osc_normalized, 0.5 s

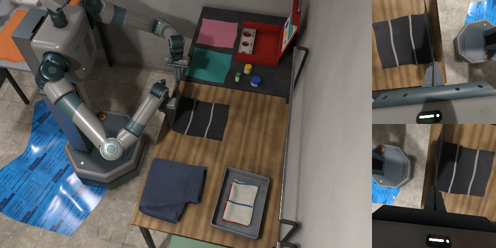R 567 -106 937, 4 21 -98, 100 0 4, 2. L 567 116 937, 3 -21 -98, -100 0 -4, 2. Base. Camera 923 -1089 2436, -14 53 -84, 97 22 -2

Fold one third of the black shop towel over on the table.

[0.183, -0.032, -0.082, 0.003, 0.145, 0.001, 1.00, 0.188, -0.032, -0.084, 0.008, 0.149, -0.002, 0.99, 0.000, 0.000, 0.000]
